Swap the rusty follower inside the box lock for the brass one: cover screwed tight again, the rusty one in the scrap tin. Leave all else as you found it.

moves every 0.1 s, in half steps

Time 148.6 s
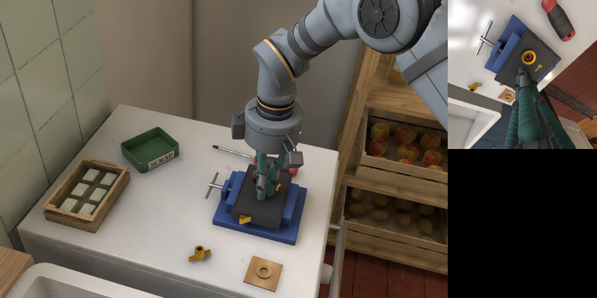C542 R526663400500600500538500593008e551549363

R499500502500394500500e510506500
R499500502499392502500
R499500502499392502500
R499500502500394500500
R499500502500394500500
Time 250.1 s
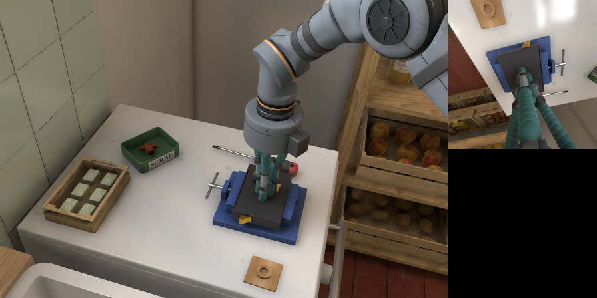C542 R526663400500600500402500481008e553551363

R498500499500566500500
R498500499501592498500
R498500499501604498500
R498500499500608500500e503500500
R498500499500608500500
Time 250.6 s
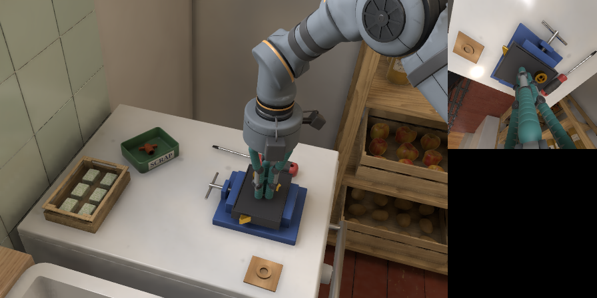C542 R526663400500600500419500559008e553550363

R498500499500606500500
R500500497500608500500
R500500497500608500500
R500500497500608500500
R500500497500608500500
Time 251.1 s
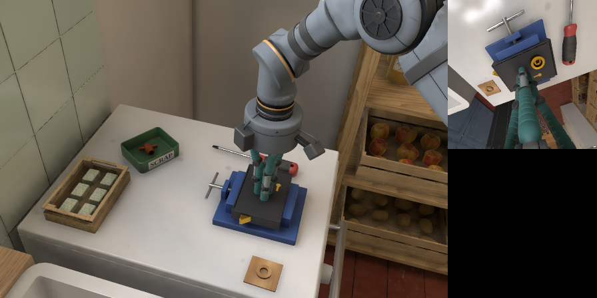C542 R526663400500600500506500600008e551550363

R500500497500608500500
R500500497500606500500
R500500497500606500500
R500500497500608500500
R500500497500608500500
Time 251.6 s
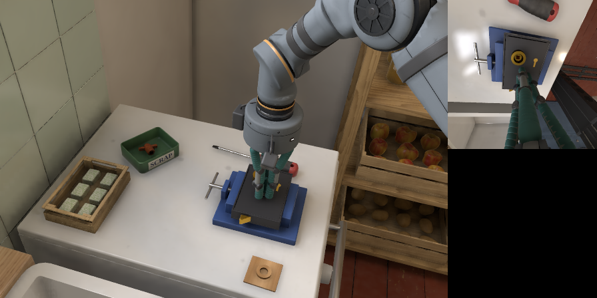C542 R526663400500600500587500548008e550549363

R500500497500608500500
R500500497500608500500
R500500497501608498500
R500500497501608498500e498500499
R500500497500608500500
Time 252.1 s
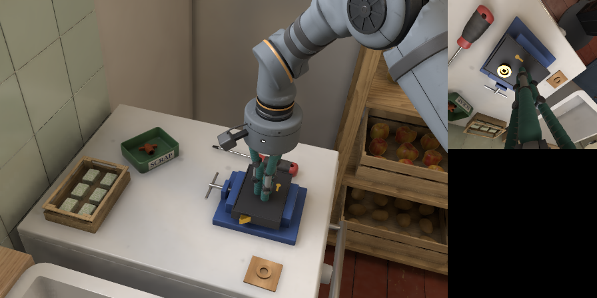C542 R526663400500600500588500452008e548548362

R500500497500608500500
R498500496500608500500
R498500496500606500500
R498500496500606500500
R498500496500608500500
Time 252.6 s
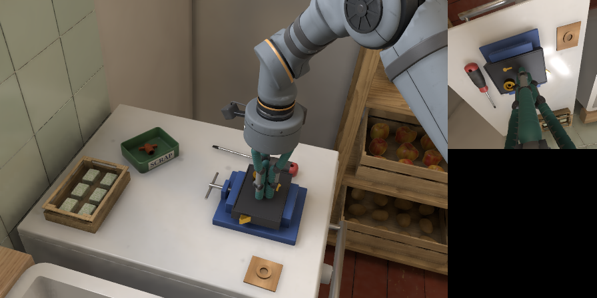C542 R526663400500600500506500400008e547548362

R498500496501608498500
R498500496501606498500
R498500496500602500500
R498500496500580500500
R498500496498552499508
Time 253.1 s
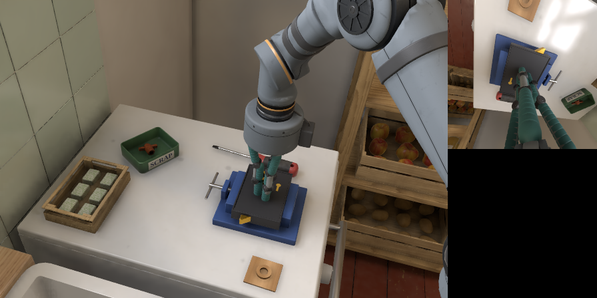C542 R526663400500600501424500434008e545548360

R498500496497524500500
R498500496499508502500
hold
R502500501500498500500
R502500501500490500500
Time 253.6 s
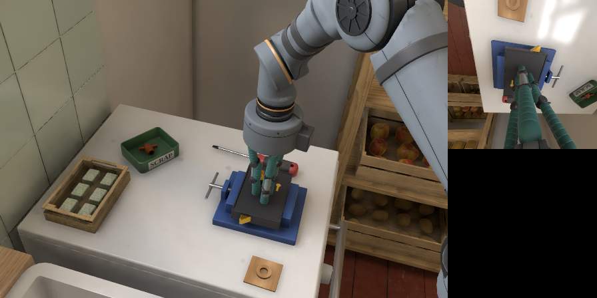C542 R526663400500600500418500443016e545548360

R500498500500478500500
R500498500500446500500
R502500501500414500500
R502500501500398500500
R500500500499394502500
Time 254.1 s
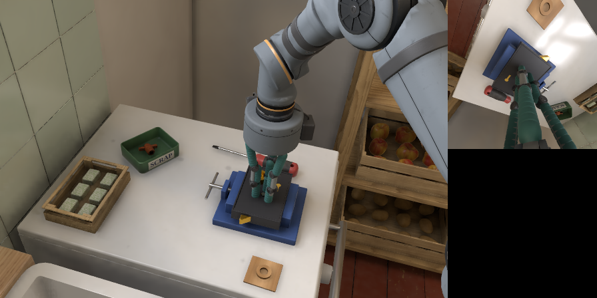C542 R526663400500600500463500407016e545548361

R500500500499392502500
R500500500500390500500
R499500502500390500500
R500500500499392502500e515502507
R500500500499392502500
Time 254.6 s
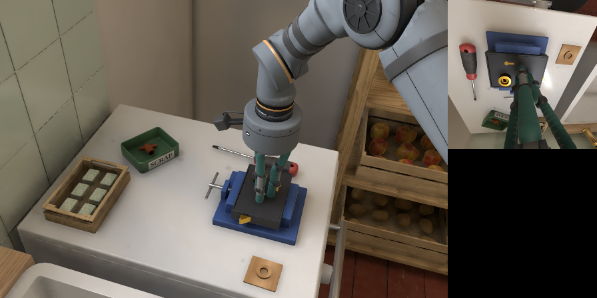C542 R526663399500600500559500420016e547548362

R502500501499392502500
R500500500500392500500
R498500499500390500500
R500500500497390500500
R502500501497392500500
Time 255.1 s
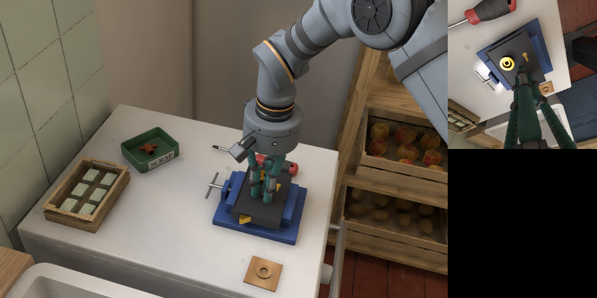C542 R526663399500600500600500509016e549548362

R502500501500392500500
R500500500500390500500
R498500499499390502500
R500500500497392500500
R502500501498392499500
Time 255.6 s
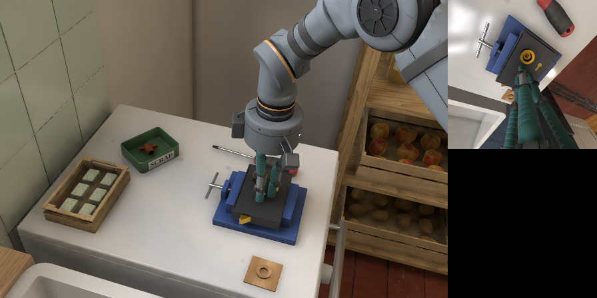C542 R526663400500600500545500589016e551549363

R500500500500390500500
R499500502499390502500
R500500500499392502500
R500500500500392500500
R500500500500390500500e510508500
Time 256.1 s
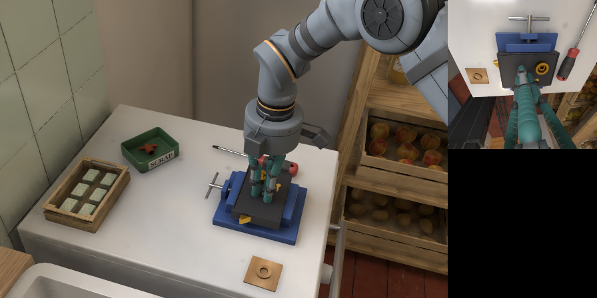C542 R526663400500600500447500585016e552550363

R499500502500390500500
R502500501497392500500
R500500500497392500500
R500500500500396500500
R500500500502420501500
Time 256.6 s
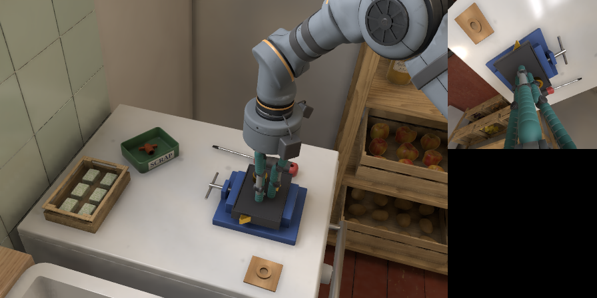C542 R526663400500600500400500501016e553551363

R500500500500448500500
R500500500500474500500
hold
hold
R500500500500500500490
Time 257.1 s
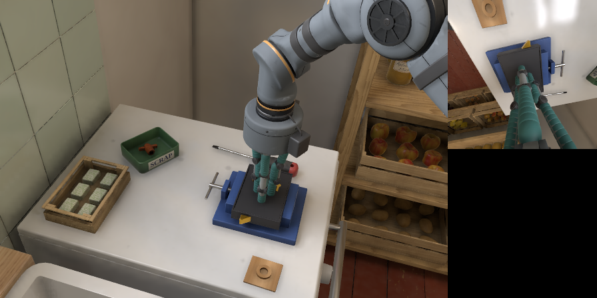C542 R526663400500600500403500476016e554551363

hold
R500500500
hold
hold
hold
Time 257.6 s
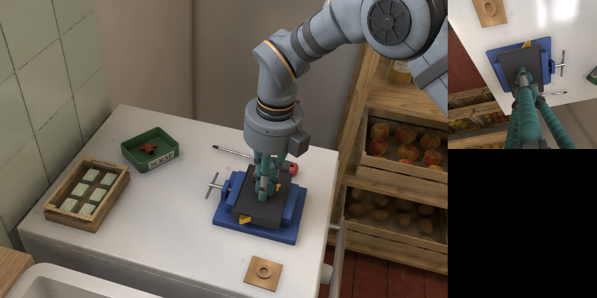C542 R526663400500600500403500476008e554551363

R498500499500500500497
hold
R498500499500502500500
R498500499500516500500
R498500499500536500500
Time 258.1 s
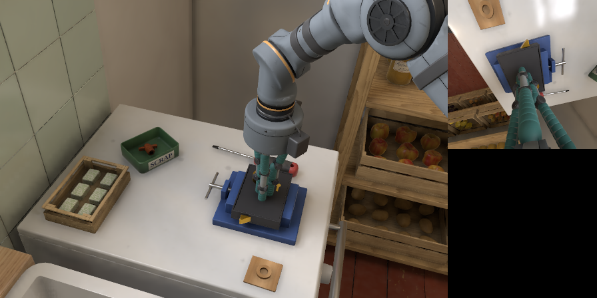C542 R526663400500600500401500484008e554551363

R498500499500566500500
R498500499500592500500
R498500499500606500500
R498500499500610500500
R498500499500608500500
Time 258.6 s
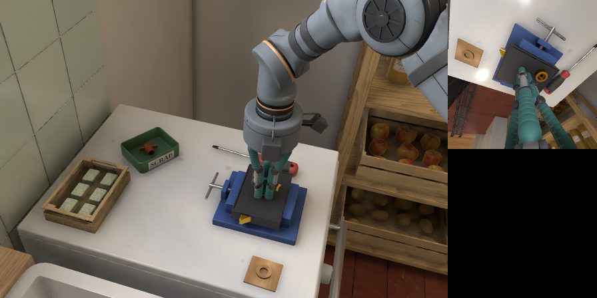C542 R526663400500600500425500567008e552550363

R498500499500606500500
R498500499500608500500
R500500497500608500500e503500500
R500500497502608501500
R500500497502608501500
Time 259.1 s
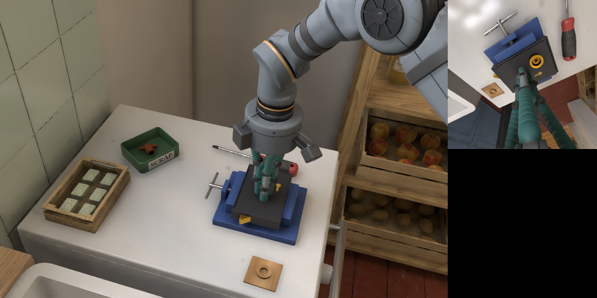C542 R526663400500600501516499599008e552550363

R500500497500606500500
R500500497500606500500
R500500497500608500500
R500500497500608500500
R500500497500608500500
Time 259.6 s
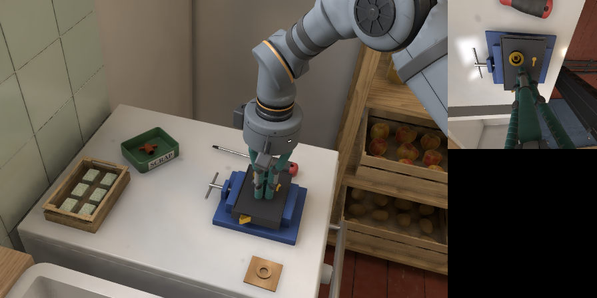C542 R526663400500600500592500540008e550549363

R500500497500608500500
R500500497500608500500
R500500497500606500500
R500500497500606500500
R500500497502608501500
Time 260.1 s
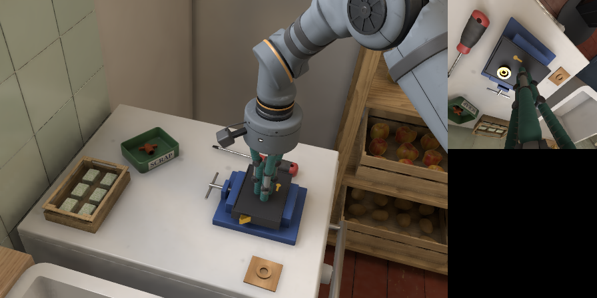C542 R526663400500600500583500444008e548548362

R500500497502608501500
R500500497500608500500
R498500496498608499500
R498500496498608499500e498500499
R498500496501606498500
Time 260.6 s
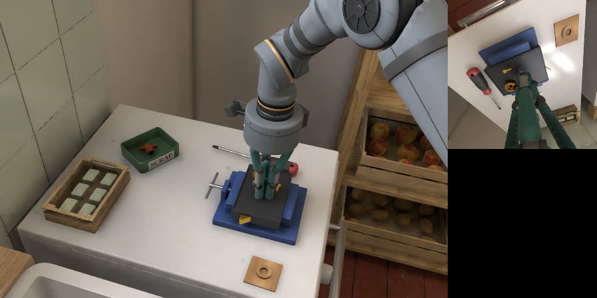C542 R526663400500600500497500400008e547548362

R498500496500606500500
R498500496500608500500
R498500496500602500500
R498500496500578500500
R498500496498550499508
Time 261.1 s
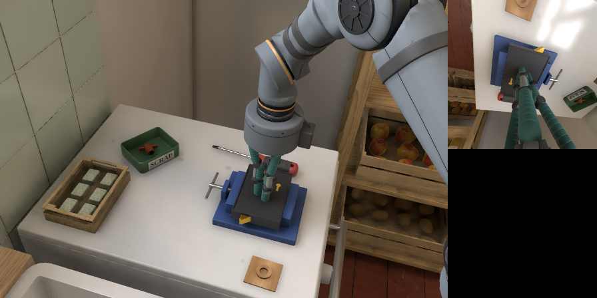C542 R526663400500600501422500437008e545548360

R498500496498526499500
hold
hold
hold
R502496501
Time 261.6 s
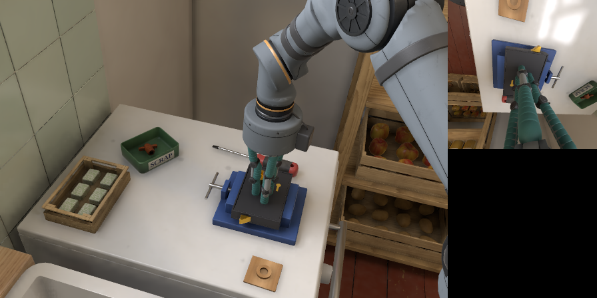C542 R526663400500600500418500443016e545548360

R502492501
hold
hold
hold
R500486500
